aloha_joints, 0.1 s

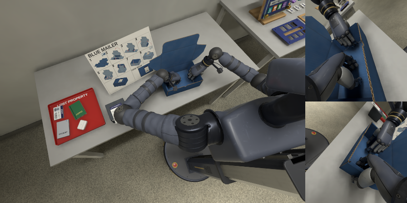R joints 39 24 -48 97 64 -86 -44, 462 -59 25, 2 -17 -98, -9 98 -18, 25, tips 15 34 123, 21 74 125, 4 74 125, -12 73 121, -28 71 109. L joints 47 48 -70 108 70 -50 -17, 455 109 17, 0 0 -100, -35 94 -1, 36, tips 13 -22 124, 21 -74 125, 4 -73 125, -13 -74 121, -27 -76 109. Torso joints 677. Base. Camera 21 371 880, 37 -9 -92, -25 -97 -1
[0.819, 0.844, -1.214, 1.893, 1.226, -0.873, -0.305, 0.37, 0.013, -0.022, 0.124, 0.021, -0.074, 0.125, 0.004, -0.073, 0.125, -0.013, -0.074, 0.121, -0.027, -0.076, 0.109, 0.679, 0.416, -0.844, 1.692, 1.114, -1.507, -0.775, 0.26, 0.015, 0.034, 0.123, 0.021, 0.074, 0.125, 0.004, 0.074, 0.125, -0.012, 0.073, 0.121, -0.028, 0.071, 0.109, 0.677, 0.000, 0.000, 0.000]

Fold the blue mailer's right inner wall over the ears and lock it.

[0.814, 0.846, -1.217, 1.889, 1.228, -0.868, -0.312, 0.45, 0.014, -0.014, 0.125, 0.021, -0.073, 0.125, 0.004, -0.073, 0.125, -0.012, -0.074, 0.121, -0.027, -0.076, 0.109, 0.679, 0.417, -0.841, 1.690, 1.116, -1.506, -0.778, 0.10, 0.016, 0.043, 0.120, 0.021, 0.066, 0.124, 0.004, 0.068, 0.124, -0.012, 0.071, 0.121, -0.028, 0.071, 0.109, 0.676, 0.000, 0.000, 0.000]
